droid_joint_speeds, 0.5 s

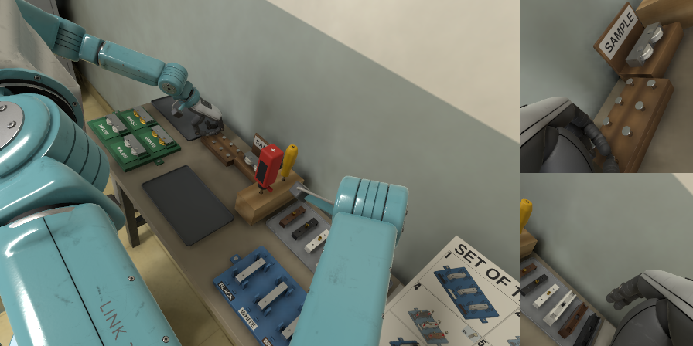R joints 118 101 -114 124 69 -57 29, 405 -441 263, 0 0 -100, 100 0 0, 96, tips 15 -12 123, 21 106 124, 4 106 125. L joints 50 32 -69 83 34 -47 32, 541 134 30, 0 0 -100, -91 42 0, 2, tips 17 -33 107, 19 -55 108, 6 -44 73. Torso joints 338. Base. Camera 42 -502 706, 56 44 -71, 73 -66 17

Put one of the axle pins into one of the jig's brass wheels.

[0.00, 0.00, 0.00, 0.00, 0.00, 0.00, 0.00, 0.00, 0.000, 0.000, 0.000, 0.000, 0.000, 0.000, 0.000, 0.000, 0.000, -0.06, 0.29, 0.05, 0.41, -0.07, -0.14, 0.24, 1.00, 0.000, -0.003, 0.000, 0.000, 0.003, 0.000, 0.000, 0.000, -0.002, -0.001, 0.000, 0.000, 0.000]
